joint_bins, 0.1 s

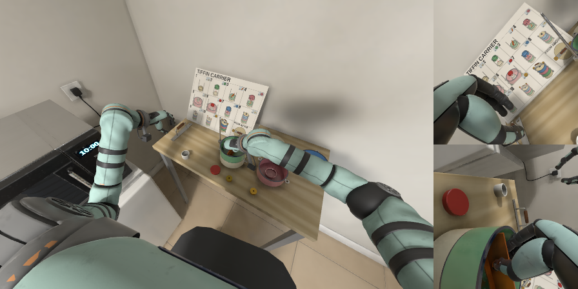R joints 63 19 -66 86 61 -54 -5, 489 109 91, 49 2 -87, 0 100 2, 0, tips 14 35 104, 18 45 105, 4 43 105. L joints 8 30 24 125 77 -100 24, 433 368 190, 30 -6 -95, -93 20 -31, 25, tips 13 -20 104, 17 -58 105, 3 -58 105. Torso joints 354. Base. Head 20 47. Camera 84 29 592, 61 23 -75, 34 -94 -1

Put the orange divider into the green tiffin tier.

127 127 128 127 127 129 127 0 128 128 128 128 128 128 128 128 128 128 128 128 128 128 128 128 81 128 128 128 128 128 128 128 128 128 128 128 128 128 128 128
